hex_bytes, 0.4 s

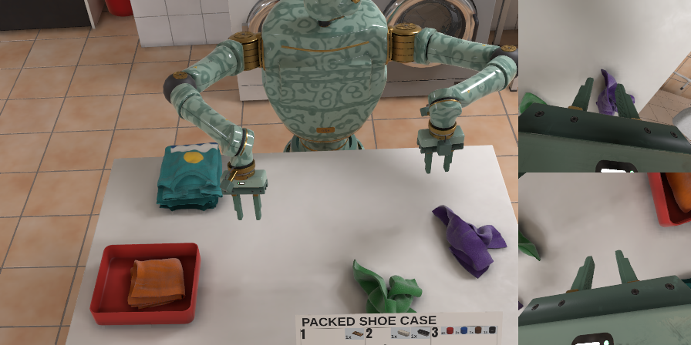R -124 1294 1145, 6 95 -29, -98 11 16, 38. L 384 1300 1287, 1 100 -7, 100 0 8, 39. Base. Camera 1455, -5 71 71, 100 8 0

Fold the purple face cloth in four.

6496EB73B8F9786ACFAEC87C79885E7C56A16D4AC1800800800
